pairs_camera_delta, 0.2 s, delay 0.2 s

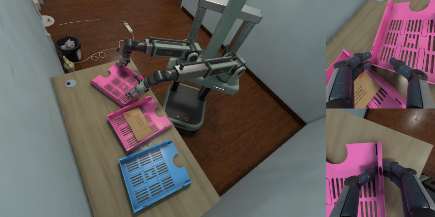R -318 -331 1137, -42 29 86, 58 -65 50, 3, tips 0 -10 145, 12 10 146, -12 10 146. L -213 -100 942, -79 31 53, 28 -59 76, 40, tips 0 29 145, 12 -28 146, -12 -28 146. Camera 894, 15 -50 -85

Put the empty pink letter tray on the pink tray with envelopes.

R: position x=+0 y=+0 z=+0 rotation rx=-0.1 ry=+0.0 rz=+0.0 grip=-3 thumb thumb_x=+0 thumb_y=+23 thumb_z=-13 index index_x=+0 index_y=-17 index_z=-8 middle middle_x=+0 middle_y=-18 middle_z=-9 | L: position x=-39 y=+46 z=+6 rotation rx=-0.6 ry=+2.7 rz=+0.1 grip=+1 thumb thumb_x=+0 thumb_y=+0 thumb_z=+0 index index_x=+0 index_y=-1 index_z=+0 middle middle_x=+0 middle_y=+0 middle_z=+0
